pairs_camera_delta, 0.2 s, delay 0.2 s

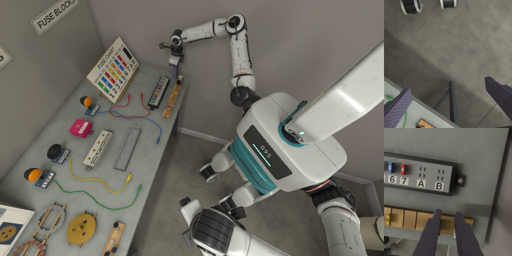R -109 -339 1124, -14 49 86, 24 -83 51, 24. L 4 311 539, -13 49 86, 51 78 -36, 128. Base. Camera 881, 13 -49 -86

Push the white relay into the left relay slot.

R: position x=+32 y=-4 z=+29 rotation rx=+0.2 ry=+0.4 rz=-0.2 | L: position x=+0 y=+0 z=+0 | base forward=+0 left=+0 turn_left=+0.0
